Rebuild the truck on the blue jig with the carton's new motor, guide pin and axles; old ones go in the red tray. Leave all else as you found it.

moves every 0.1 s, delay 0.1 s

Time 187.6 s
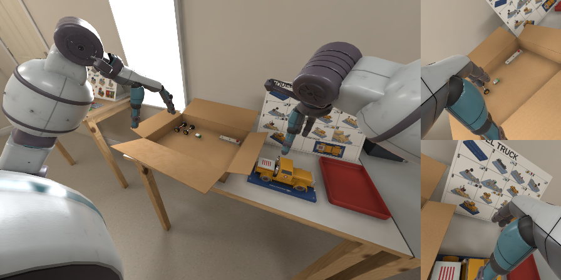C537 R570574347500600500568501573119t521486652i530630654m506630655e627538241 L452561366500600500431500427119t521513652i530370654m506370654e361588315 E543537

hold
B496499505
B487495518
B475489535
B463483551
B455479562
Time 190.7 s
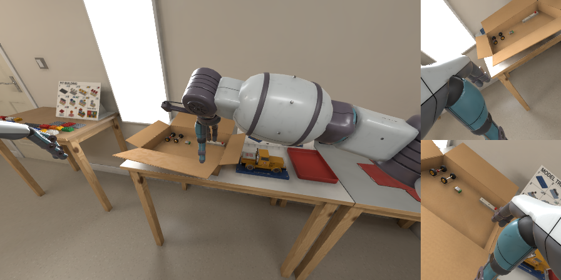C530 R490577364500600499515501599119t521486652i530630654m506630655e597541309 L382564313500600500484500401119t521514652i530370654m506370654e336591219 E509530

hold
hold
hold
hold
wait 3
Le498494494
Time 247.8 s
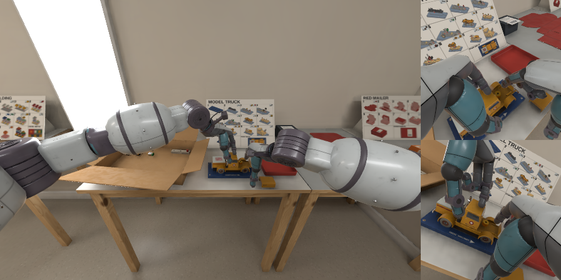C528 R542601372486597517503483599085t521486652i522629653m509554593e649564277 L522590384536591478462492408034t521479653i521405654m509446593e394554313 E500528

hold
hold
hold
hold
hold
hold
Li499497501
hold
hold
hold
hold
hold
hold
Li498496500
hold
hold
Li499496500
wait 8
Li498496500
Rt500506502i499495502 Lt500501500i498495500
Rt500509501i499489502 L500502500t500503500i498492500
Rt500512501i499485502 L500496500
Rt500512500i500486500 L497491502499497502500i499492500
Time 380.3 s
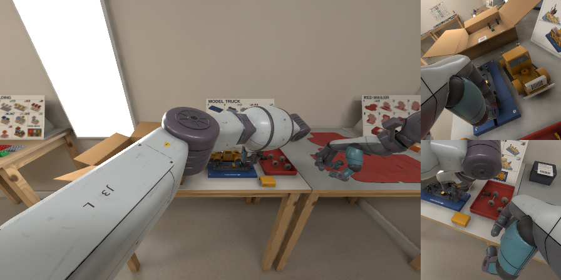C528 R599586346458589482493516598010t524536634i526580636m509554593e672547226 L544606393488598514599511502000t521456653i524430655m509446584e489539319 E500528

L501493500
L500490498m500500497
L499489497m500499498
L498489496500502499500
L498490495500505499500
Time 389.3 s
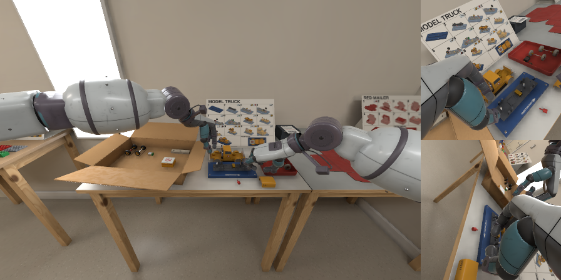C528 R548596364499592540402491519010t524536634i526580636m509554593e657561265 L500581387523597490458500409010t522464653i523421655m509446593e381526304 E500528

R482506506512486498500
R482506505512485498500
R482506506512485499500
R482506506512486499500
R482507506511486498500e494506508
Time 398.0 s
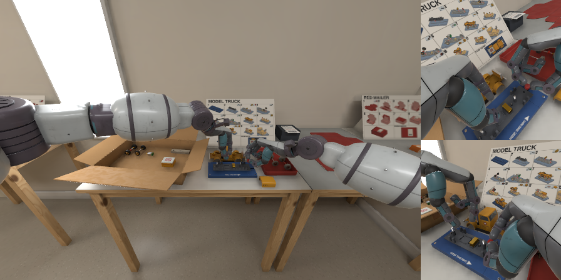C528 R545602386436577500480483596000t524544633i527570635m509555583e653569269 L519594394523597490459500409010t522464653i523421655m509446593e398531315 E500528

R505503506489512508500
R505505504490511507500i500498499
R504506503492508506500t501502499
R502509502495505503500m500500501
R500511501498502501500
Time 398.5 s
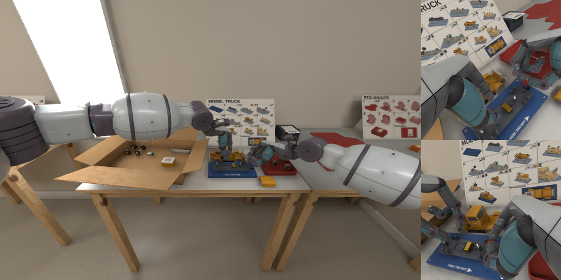C528 R547604389427568499499500600000t524544633i527570635m509555582e653569269 L519594394523597490459500409010t522464653i523421655m509446593e398531315 E500528

Rt500503499
R500503500
hold
hold
R499502501
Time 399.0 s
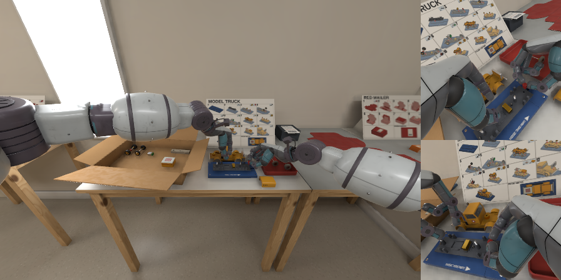C528 R547607389427568500500501600000t524544633i527570635m509555583e653570269 L519594394523597490459500409010t522464653i523421655m509446593e398531315 E500528

R498504501
R498506501
R499505501
R500503500
R500501500
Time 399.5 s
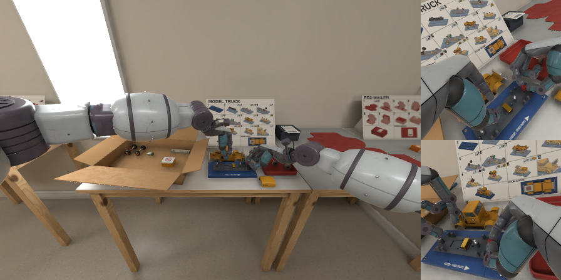C528 R546609389427568499500501600000t524544633i527570635m509555583e653571269 L519594394523597490459500409010t522464653i523421655m509446593e398531315 E500528

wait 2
R499500500
R499501500
R499502500
R500503500
R500503500
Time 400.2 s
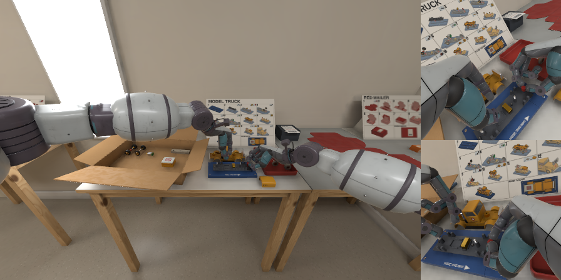C528 R546610389427568500500501600000t524544633i527570635m509555583e652571269 L519594394523597490459500409010t522464653i523421655m509446593e398531315 E500528

R500504500
R500504500
R500503499
hold
R500501500
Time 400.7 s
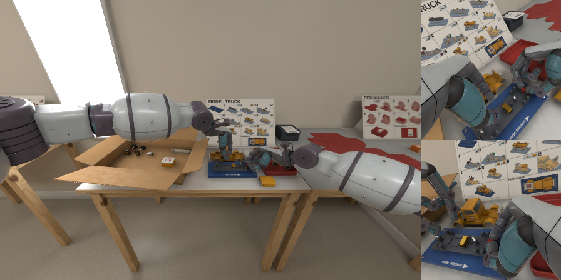C528 R546611389427568500500501600000t524544633i527570635m509555583e652572269 L519594394523597490459500409010t522464653i523421655m509446593e398531315 E500528

hold
hold
Rt500502499m500500501 L499492500t500501500i500498500
Rt500501500i500499500m500500501 L497483501500499500500t500505500i499495499
Rt500499500i500501500m500500499 L487474503500494501500t500508500i499492499e493482494
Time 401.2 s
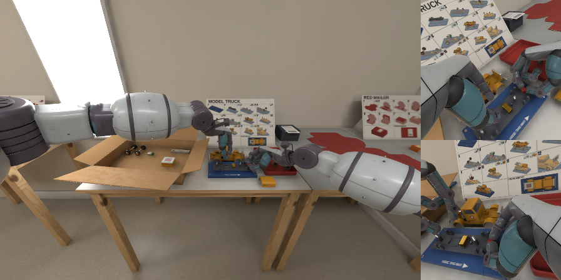C528 R546612389427568500500501600000t524544633i527570635m509555583e652572269 L519593394523597490459500409010t522464653i523421655m509446593e398531314 E500528

Rm500500499 L476471504499489501500i499493500e488479491
Rt500498500i500502500 L465476506499485501500e481481488
R500499500 L459488507499482502500t500501500e481485487
R503494500t500497500i499504500m500500503 L457495509499480502500e483488488
R508488500t500494500i499507500m500499506e505493496 L457499508499480503500e484491489
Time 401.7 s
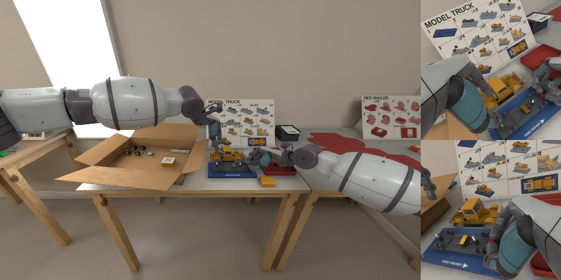C528 R546612390427568500500501600000t524543634i527572636m509555583e652572269 L505582397524597494479499402022t521471653i522413655m509446593e391523310 E500528

R516478499t500495500m500500507e507487494 L457501508499480503500e485493489
R522469498500500499500t500497500m500500506 L458498508499481502500e487492490
R528474488499499496500i500501500m500500504 L457500507499480503500e489493491
R530480478497498494500m500500503 L457500508499480503500e491493492
R534485470496497492500 L457501508499480503500e491497493
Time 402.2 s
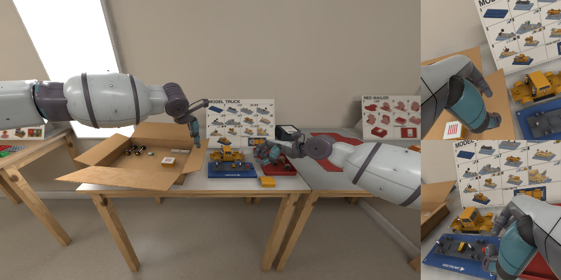C528 R555601387428570499500501600009t524538633i526579636m509554591e657565265 L482581401522598501516497401022t521471653i522412655m509446593e383519304 E500528

R537485468496497490500 L457500509499480503500e493496494
R538485466496497489500 L457500509499480503500e495495495
R537487465496496489500 L457500509499481503500e495496495
R537487466496496489500 L458501508498481502500e496497496
R537487466495496489500 L458501508498480502500e498498498
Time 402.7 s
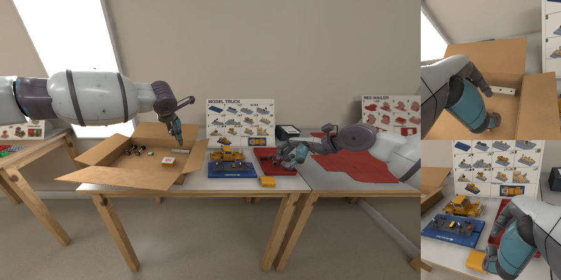C528 R575593370441581492496507600009t524538634i526579636m509554592e666556249 L458581405518598506550497414022t521471653i522412655m509446593e378517300 E500528

R536487468495497490500 L457500509499480503500e500496499
R532489471496497491500 L457500509499480503500
R524492478497497493500 L457500509499480503500
R515495486497498495500 L457501509498480503500e503499502
R507498494 L457501510498480503500e505498503
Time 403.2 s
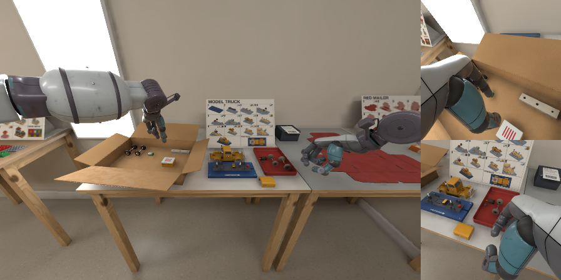C528 R592588354456588484493514599009t524538634i526579636m509554592e670549235 L435581410512599510578497437022t521471653i522412655m509446593e376517299 E500528

L458501510499480503500e506498504
L458503509499480503500
L458503509499480503500
L459510508498481502500
L463517508499483502500e508510509
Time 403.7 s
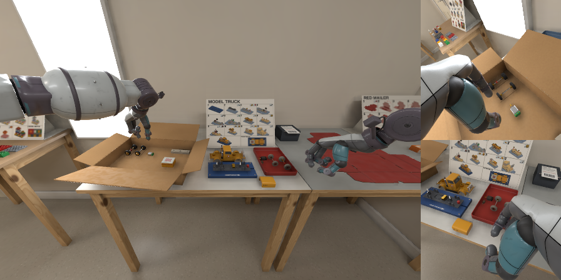C528 R594587352458589482493516598009t524538634i526579636m509554592e671548234 L412581414505599511595498470022t521471653i522412655m509446593e378517300 E500528

L475529506499488502500e508512509
L487537503500494502500e505515508
L496532501500498501500
L499523499
L500512499
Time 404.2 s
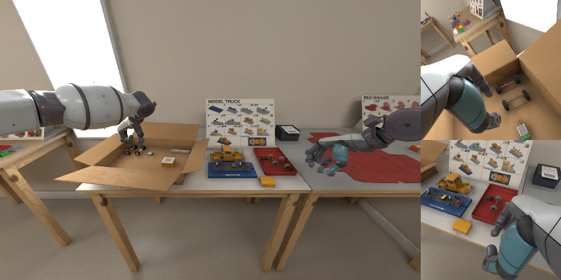C528 R594587352458589482493516598009t524538634i526579636m509554592e671548234 L400595416501599510599500488022t521471653i522412655m509446593e381524303 E500528

hold
hold
hold
Rt500499501i499501502
Rt501491510i498511512
Rt501475519i496530519
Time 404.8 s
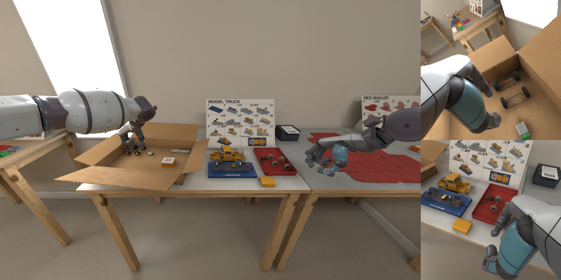C528 R594587352458589482493516598010t524537634i526580637m509554592e671548234 L400598416501599510599500488022t521471653i522412655m509446593e381526304 E500528

Rt501462518i496543514
Rt499462510i498536505
Rt498472500i500518499
Rt497486498i501507499
Rt497494498i500503499
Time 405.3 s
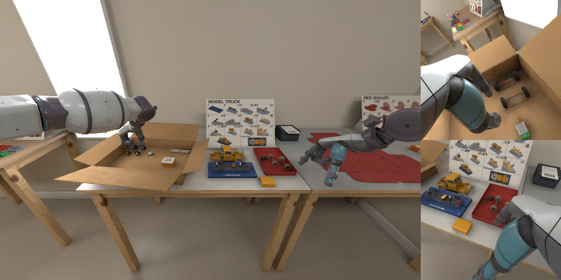C528 R594587352458589482493516598078t524492654i521627654m509554593e671548234 L400598416501599510599500488022t521471653i522412655m509446593e381526304 E500528

hold
Rt500499500
hold
hold
hold
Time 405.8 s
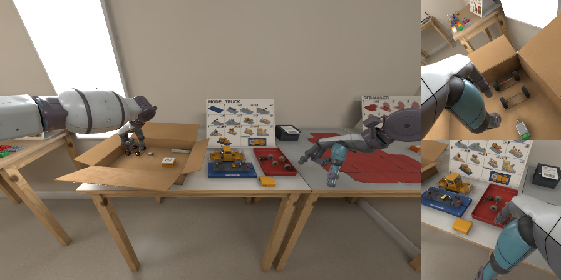C528 R594587352458589482493516598086t522486652i521629653m509554593e671548234 L400598416501599510599500488022t521471653i522412655m509446593e381526304 E500528

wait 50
L497507506500499500500
L494513512
L493519514500499501500
L493519512
L496517506e506508506
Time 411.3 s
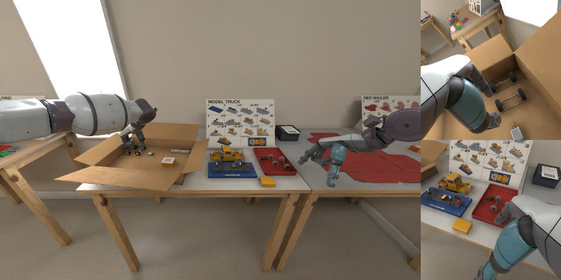C528 R594587352458589482493516598085t522487652i521629653m509554593e671548234 L399601419501599510599500489022t521471653i522412655m509446593e384529306 E500528

L499514502e503505503
L500508499e500501500
hold
hold
hold
